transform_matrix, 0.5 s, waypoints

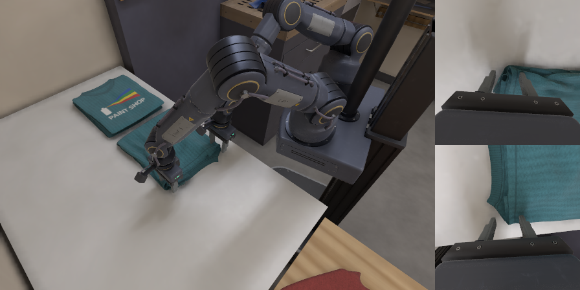R 340 272 33, 8 -2 -100, 98 -21 8, 51. L 395 506 33, 7 -2 -100, 97 -22 8, 52. Base. Camera 15 821 756, 34 -57 -75, -86 -52 0
right matrix: 0.207 0.975 0.077 0.340 0.978 -0.206 -0.025 0.272 -0.008 0.081 -0.997 0.033; gripper: 0.051
left matrix: 0.219 0.973 0.074 0.395 0.976 -0.218 -0.018 0.506 -0.001 0.076 -0.997 0.033; gripper: 0.052
base: 0.000 0.000 0.000

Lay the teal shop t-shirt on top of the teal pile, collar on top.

right matrix: 0.207 0.975 0.077 0.341 0.978 -0.206 -0.025 0.272 -0.008 0.081 -0.997 0.022
left matrix: 0.219 0.973 0.074 0.395 0.976 -0.219 -0.018 0.505 -0.001 0.076 -0.997 0.024
